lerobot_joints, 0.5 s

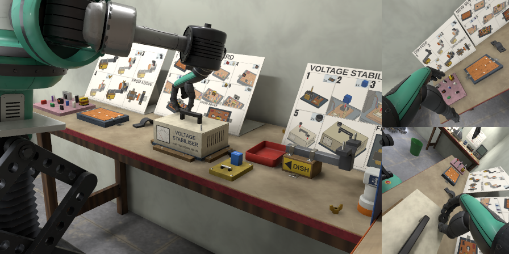R joints 83 34 -86 71 114 -64 -68, 555 -85 829, 0 -1 -100, -9 100 -1, 24, tips 15 27 124, 24 65 125, 6 67 125, -10 43 56, -22 42 51. L joints -2 46 45 125 61 -98 1, 389 452 981, 0 0 -100, -100 0 0, 96, tips 15 12 123, 21 -106 124, 4 -106 125, -13 -107 122, -28 -104 102. Torso joints 227. Base. Camera -419 -915 1192, 73 60 -32, 64 -77 1
{"right_j1.pos": 83.2, "right_j2.pos": 33.8, "right_j3.pos": -86.1, "right_j4.pos": 70.6, "right_j5.pos": 113.6, "right_j6.pos": -64.5, "right_j7.pos": -68.3, "right_grip.pos": 25, "right_thumb_x.pos": 15.1, "right_thumb_y.pos": 27.2, "right_thumb_z.pos": 124.1, "right_index_x.pos": 23.8, "right_index_y.pos": 65.0, "right_index_z.pos": 124.7, "right_middle_x.pos": 6.4, "right_middle_y.pos": 66.6, "right_middle_z.pos": 124.9, "right_ring_x.pos": -10.1, "right_ring_y.pos": 43.3, "right_ring_z.pos": 55.5, "right_little_x.pos": -21.9, "right_little_y.pos": 41.9, "right_little_z.pos": 50.6, "left_j1.pos": -1.5, "left_j2.pos": 46.3, "left_j3.pos": 44.7, "left_j4.pos": 124.9, "left_j5.pos": 60.8, "left_j6.pos": -97.6, "left_j7.pos": 0.9, "left_grip.pos": 100, "left_thumb_x.pos": 15.0, "left_thumb_y.pos": 12.0, "left_thumb_z.pos": 123.1, "left_index_x.pos": 21.1, "left_index_y.pos": -105.7, "left_index_z.pos": 124.2, "left_middle_x.pos": 4.0, "left_middle_y.pos": -106.2, "left_middle_z.pos": 125.3, "left_ring_x.pos": -12.6, "left_ring_y.pos": -106.9, "left_ring_z.pos": 121.5, "left_little_x.pos": -28.1, "left_little_y.pos": -104.4, "left_little_z.pos": 102.2, "t1.pos": 227.1, "forward.pos": 0.0, "left.pos": 0.0, "turn_left.pos": 0.0}

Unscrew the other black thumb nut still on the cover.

{"right_j1.pos": 90.1, "right_j2.pos": 44.9, "right_j3.pos": -98.8, "right_j4.pos": 96.0, "right_j5.pos": 77.4, "right_j6.pos": -39.3, "right_j7.pos": 8.5, "right_grip.pos": 31, "right_thumb_x.pos": 14.7, "right_thumb_y.pos": 24.7, "right_thumb_z.pos": 124.1, "right_index_x.pos": 23.9, "right_index_y.pos": 68.9, "right_index_z.pos": 124.8, "right_middle_x.pos": 6.3, "right_middle_y.pos": 69.5, "right_middle_z.pos": 124.9, "right_ring_x.pos": -10.1, "right_ring_y.pos": 41.3, "right_ring_z.pos": 59.5, "right_little_x.pos": -21.0, "right_little_y.pos": 38.9, "right_little_z.pos": 54.7, "left_j1.pos": -1.5, "left_j2.pos": 46.4, "left_j3.pos": 44.8, "left_j4.pos": 125.0, "left_j5.pos": 60.9, "left_j6.pos": -97.7, "left_j7.pos": 1.0, "left_grip.pos": 100, "left_thumb_x.pos": 15.0, "left_thumb_y.pos": 12.0, "left_thumb_z.pos": 123.1, "left_index_x.pos": 21.1, "left_index_y.pos": -105.7, "left_index_z.pos": 124.2, "left_middle_x.pos": 4.0, "left_middle_y.pos": -106.2, "left_middle_z.pos": 125.3, "left_ring_x.pos": -12.6, "left_ring_y.pos": -106.9, "left_ring_z.pos": 121.5, "left_little_x.pos": -28.1, "left_little_y.pos": -104.4, "left_little_z.pos": 102.2, "t1.pos": 226.6, "forward.pos": -0.1, "left.pos": -0.1, "turn_left.pos": 0.0}
